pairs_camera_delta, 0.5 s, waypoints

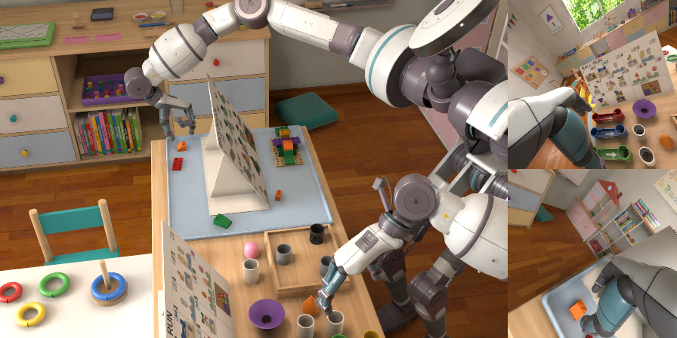R -254 -127 2044, 15 89 44, 87 -33 37, 34, tips 22 21 153, 22 95 155, 9 55 93. L 207 254 1243, 1 78 63, 86 -33 40, 119, tips 22 14 152, 30 -130 154, 6 -130 154. Camera 1255, -2 -78 -63

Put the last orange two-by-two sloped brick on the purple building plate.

R: position x=+1 y=+1 z=+1 rotation rx=+4.5 ry=+25.0 rz=+21.4 grip=+1 thumb thumb_x=+0 thumb_y=-1 thumb_z=+0 index index_x=+0 index_y=+0 index_z=+0 middle middle_x=+0 middle_y=+0 middle_z=+0 | L: position x=+0 y=+0 z=+0
